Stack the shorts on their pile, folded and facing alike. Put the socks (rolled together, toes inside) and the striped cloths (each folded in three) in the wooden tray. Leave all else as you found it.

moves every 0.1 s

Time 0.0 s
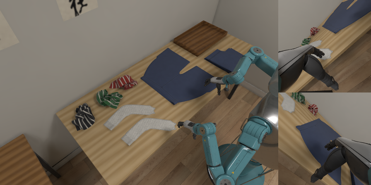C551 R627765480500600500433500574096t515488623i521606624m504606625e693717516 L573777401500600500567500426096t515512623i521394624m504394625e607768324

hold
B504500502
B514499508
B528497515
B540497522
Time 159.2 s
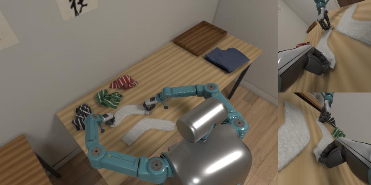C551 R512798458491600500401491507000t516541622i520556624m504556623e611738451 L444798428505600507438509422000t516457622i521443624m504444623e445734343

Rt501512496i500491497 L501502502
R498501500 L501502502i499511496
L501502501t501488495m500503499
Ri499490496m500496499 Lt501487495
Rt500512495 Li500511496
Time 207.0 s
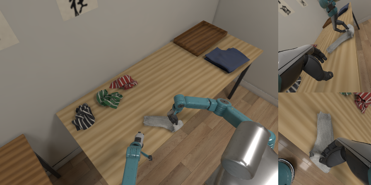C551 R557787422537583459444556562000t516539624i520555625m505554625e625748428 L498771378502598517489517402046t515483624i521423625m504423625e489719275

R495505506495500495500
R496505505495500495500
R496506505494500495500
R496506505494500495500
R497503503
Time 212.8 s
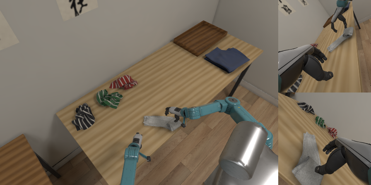C551 R550781430489599510427486567059t515510624i521584626m504584625e641750433 L494771376502598517490518402046t515483624i521423625m504423625e488719273

R526500506500503500500 B509507515
R529500506500503500500 B510508517
R532500506500504499500 B511509519
R533501507500504499500 B511509519
R533500507500504500500 B511509519
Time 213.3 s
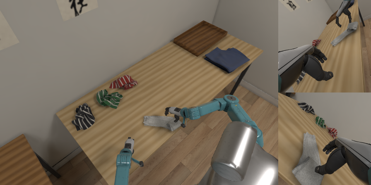C551 R550781430489599510427486567059t515510624i521584626m504584625e640749436 L482771368501598518497518402046t515483624i521423625m504423625e483719265

R533500507500504500500e533490500 B511509519
R531500507500504500500e531488500 B511509518
R528500506499504499500 B510508517
R525501505499503499500 B509507515
R521500504500502500500 B507505512
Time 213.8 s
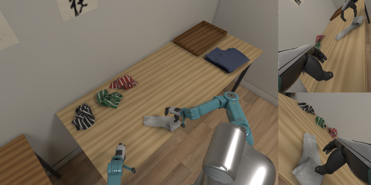C551 R549781430490599509427486567059t515510624i521584626m504584625e640744439 L471771359499598518503518402046t515483624i521423625m504423625e478719256

R516500503500502500500 B505504509
R511500503 B503503506
hold
hold
hold
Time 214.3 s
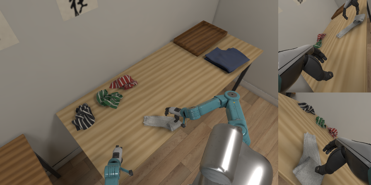C551 R550781430490599509427486567059t515510624i521584626m504584625e640742439 L468771357499598518505518402046t515483624i521423625m504423625e477719253

hold
hold
R500501500 L500499500e500504499
Re501498499 L501495500e501512498
R500501500e502494497 L500490499e502516498
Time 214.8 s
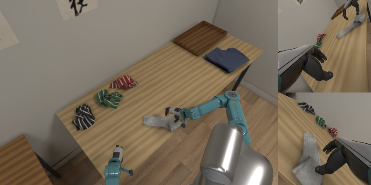C551 R550782430490599509427486567059t515510624i521584626m504584625e641742438 L468770357499598518505518402046t515483624i521423625m504423625e477721253

Re502491496 L500485499e504513499
Re502489495 L500483500e505508501
Re503489494 L500484500e506505502
Re503489494 L500484500e506504503
R500500500e502490495 L500486500e506505504
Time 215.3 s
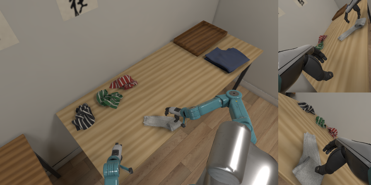C551 R550781430490599509427486567059t515510624i521585626m504584625e642736436 L468761356499598518505518402046t515483624i521423625m504423625e480726254

Re501492497 L500490501e505508504
R500499500 L500495501e504511506
Le503512504
hold
hold
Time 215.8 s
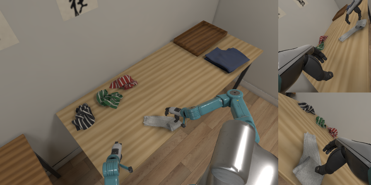C551 R550781429490599509427486567059t515510624i521584626m504584625e642734435 L468758357499598517505517402046t515483624i521423625m504423625e482730256

L500499500
hold
R500500500
R505501497502498503500
R510503492505494506500t501499500m500501500
R513504489507492508500
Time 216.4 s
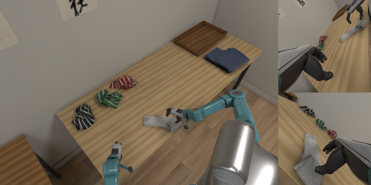C551 R552782428485598512425481564059t515510624i521585626m504584625e646734434 L468758357499598518505518402046t515483624i521423625m504423625e482730256

R514504489507492509500 L500500500
R514505489507492509500t500499500
R513505489507493508500t500498500i500502500m500502500
R510507492505495507500
R506511496504498506500t500498500
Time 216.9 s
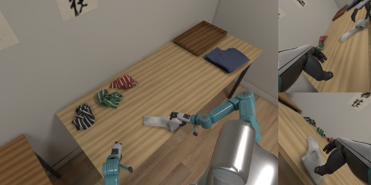C551 R558785423467592521423461550063t515508624i521586626m504586625e657732431 L468758357499598518505518402046t515483624i521423625m504423625e482730256

R504513498504499505500t500497500i500502500m500502500
R503514497503500505500
R503514498503500505500t500497500i500503500m500503500
R503513498503500505500t500501500i500500499m500499500
R502510498503500505500t500503500
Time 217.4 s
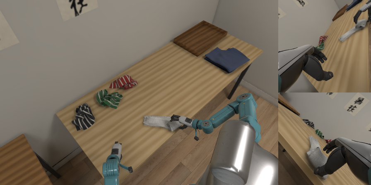C551 R559792422459587526427451547067t515506625i521588625m504588625e659736429 L468758357499598518505518402046t515483624i521423625m504423625e482730256

R501505499502500504500t500501500i500501500m500499500
R501502500502500503500t500504500i500496500m500496500
R500502500502500502500m500499500
R500502500502500502500t500501500i500499500m500499500
R500502500502500503500t500504500i500497500m500495500
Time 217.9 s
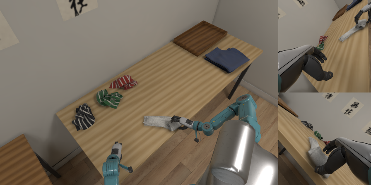C551 R559793422454584529429446545061t515509625i521585625m504585625e660738428 L468758357499598518505518402046t515483624i521423625m504423625e482730256

Rt500504500i500495500
R500502501501500502500i500495500m500495500
R499502501t500504500i500495500m500495500
R499502501501500501500t500504500i500495500m500495500
R499502500501500501500t500504500i500495500m500495500
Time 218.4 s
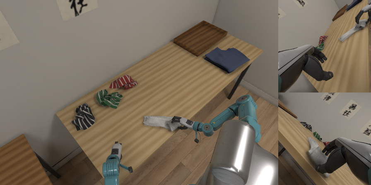C551 R559793422452582531431443544047t515515624i521577625m504577626e660739427 L468758357499598518505518402046t515483624i521423625m504423625e482730256

R499502500501500502500t500504500i500495500m500495500
R500502500501500502500t500504500i500495500m500495500
Rt500504500i500496500
R500501500501500501500t500504500
Rt500502500i500498500m500498500
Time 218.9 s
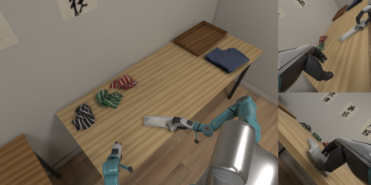C551 R559794422450580532432441544035t516521624i521571625m504571626e660740427 L468758357499598518505518402046t515483624i521423625m504423625e482730256

Rt500506499i500495499m500497499
Rt500508498i500494499m500495499
Rt500507499
Rt500502500i500498500m500498500
Rm500499500
hold
Rt500499500m500499500
hold
R499500501i500501500
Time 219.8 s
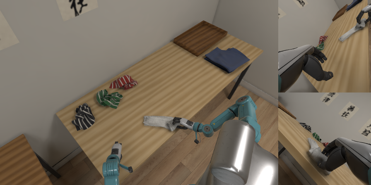C551 R559794422450580532432440543024t515527624i521566625m504566625e660740427 L468758357499598518505518402046t515483624i521423625m504423625e482730256

Rt500501501i500500501
Rt500501500
Rt500505499i500497499m500498499
Rt500509498i500494498m500496499
R499500500
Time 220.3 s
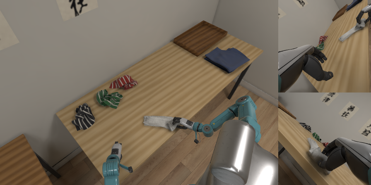C551 R559794423450580532432440543018t515530623i521563624m504564624e660740427 L468758357499598518505518402046t515483624i521423625m504423625e482730256

R499500501500500499500m500498500
Rm500499500
Ri500498500m500499500
R499499500499500499500t501503500m500498500
R498497501496500495500i500497500
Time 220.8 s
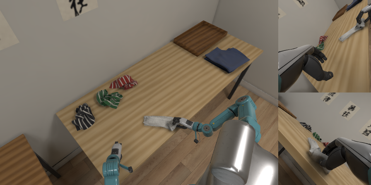C551 R559794423451581532432442544013t515534623i521561624m504562624e659740427 L468758357499598518505518402046t515483624i521423625m504423625e482730256

R498494502494499491500t501504499m500498500
R498492502493498488500i500496499m500498500
R497492501492498488500t501504499m500497500
R497492502492498488500
R497492502492498488500
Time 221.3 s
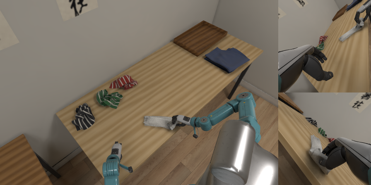C551 R558791423466591521422460548010t515535623i521560624m504560625e658734430 L468758357499598517505518402046t515483624i521423625m504423625e482730256

R497492501492498488500t500505499
R497493501492499488500i499497499m500498499
R495494502493498487500
R494495503493497487500
R493496504493497487500t501505499e482495508
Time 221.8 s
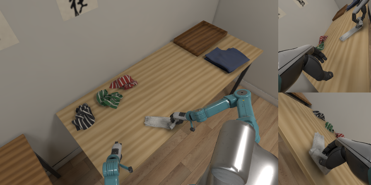C551 R556787424489599507413487548009t515535623i521559624m504560624e652731433 L468758357499598517505517402046t515483624i521423625m504423625e482730256

R493496504493498488500i500497500
R493496503493498487500
R493496503493497487500i500496499m500498499
R492496503493497487500t501506499m500497500
R493496503494497488500i500496499
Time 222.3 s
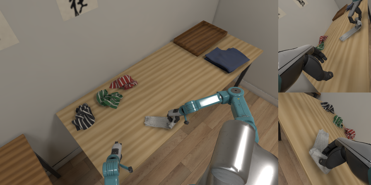C551 R554786425513599494411514543008t515535624i521558624m504559624e640730436 L468758357499598517505517402046t515483624i521423625m504423625e482730256

R493496503494497488500t501506498
R492497503494497487500t501507498i500496499m500497499
R490499504494497487500i500495499m500496499
R489501504494497487500
R489501504495496487500
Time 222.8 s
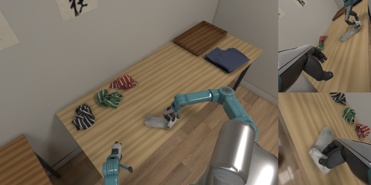C551 R550784427536592485415539535007t515535624i521558625m504558625e626730437 L468758357499598517505517402046t515483624i521423625m504423625e482730256

R489501504495496487500
R489502504495496487500
R489502504495496487500t500506498i500497499
R489502504496496487500m500498499
R489502504496496487500t500505499
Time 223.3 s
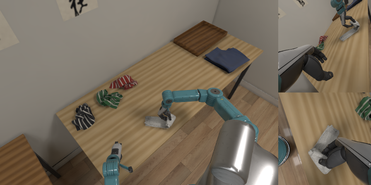C551 R545785428558579481425561525007t515535624i521557625m504557625e608730434 L468758357499598517505517402046t515483624i521423625m504423625e482730256

R489503504497495490500i500498499
R489504503498495494500t500505499
R489505502499495495500t500505499
R489505502499495496500t500504499i500498500
R489505503500495496500
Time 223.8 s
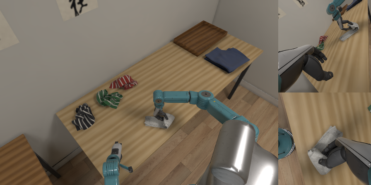C551 R540786430570570483432572516008t515535624i521558625m504557625e594730429 L468758357499598517505517402046t515483624i521423625m504423625e482730256

R491504503500496496500
R494503501t500503499m500499500
R498501500500499499500i500499500
Rt500502500
hold
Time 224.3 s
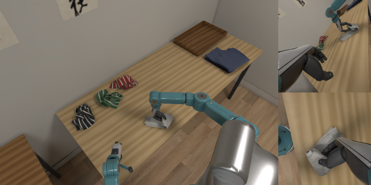C551 R537787431573567486434574513009t515534625i522558626m504558625e588730426 L468758357499598518505518402046t515483624i521423625m504423625e482730256

hold
R497501501500499499500t500502499
R495501501499497498500t500501499i499500500m501500500
R493501500499497498500t500496500i500506500m500506500
R493501500500497498500t500499500i500502500m500503500
